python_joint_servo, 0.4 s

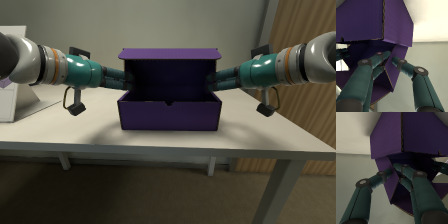R joints 46 61 -35 127 -165 40 139, 557 -119 121, 80 50 -34, -54 84 -1, 0, tips 0 -8 144, 12 10 148, -12 6 146. L joints 47 60 -36 125 -165 39 139, 563 110 121, 79 -52 -32, 55 83 0, 0, tips 0 7 144, 12 -10 149, -12 -7 146. Torso joints 415. Base. Head 0 24. Camera 193 0 200, 91 0 -41, 0 -100 0
right.servo_j([0.795, 1.062, -0.615, 2.213, -2.874, 0.700, 2.426])
right.gripper.move(0.000)
right.move_thumb(0.000, -0.008, 0.144)
right.move_index(0.012, 0.010, 0.148)
right.move_middle(-0.012, 0.006, 0.146)
left.servo_j([0.821, 1.042, -0.636, 2.182, -2.880, 0.674, 2.430])
left.gripper.move(0.000)
left.move_thumb(0.000, 0.007, 0.144)
left.move_index(0.012, -0.010, 0.149)
left.move_middle(-0.012, -0.007, 0.146)
torso.move(0.415)
base.move(0.000, 0.000, 0.000)
head.move(0.000, 0.420)

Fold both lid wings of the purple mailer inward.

right.servo_j([0.727, 1.027, -0.571, 2.187, -2.864, 0.639, 2.345])
right.move_thumb(0.000, -0.001, 0.141)
right.move_index(0.012, -0.003, 0.141)
right.move_middle(-0.012, 0.003, 0.144)
left.servo_j([0.765, 1.013, -0.601, 2.159, -2.862, 0.625, 2.353])
left.move_thumb(0.000, -0.001, 0.140)
left.move_index(0.012, 0.014, 0.135)
left.move_middle(-0.012, -0.003, 0.144)
torso.move(0.414)
